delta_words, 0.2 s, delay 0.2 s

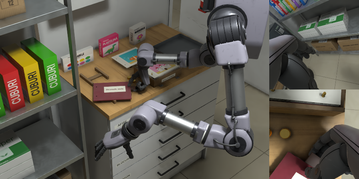R -15 1210 1672, -71 71 -6, 70 71 5, 22, tips 15 29 124, 22 65 125, 5 66 125, -11 41 65, -27 38 59. L -74 1060 1041, 0 100 0, 98 0 -19, 96, tips 15 12 123, 26 -105 124, 5 -106 125, -16 -106 122, -40 -102 103. Base. Camera 1239, 0 59 81, 100 0 0

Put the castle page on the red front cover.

R right 22 up 10 away 2 tipaway 0 open 1t500500500i500500500m500500499r500500501l500500500 L right 0
